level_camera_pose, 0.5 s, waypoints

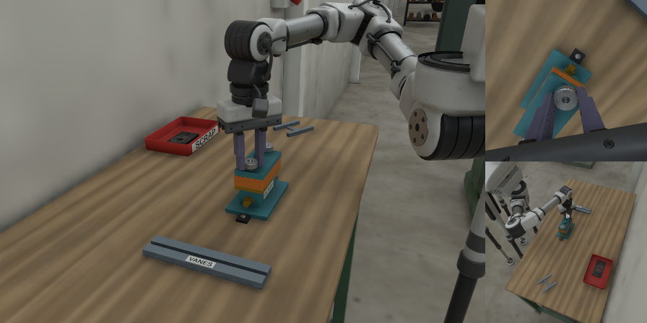R 8 325 678, 0 100 0, -91 0 -41, 29. Base. Camera 1316, -1 43 90, 100 2 0
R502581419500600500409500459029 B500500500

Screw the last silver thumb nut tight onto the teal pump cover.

R502581419500600500405500532000 B501500500
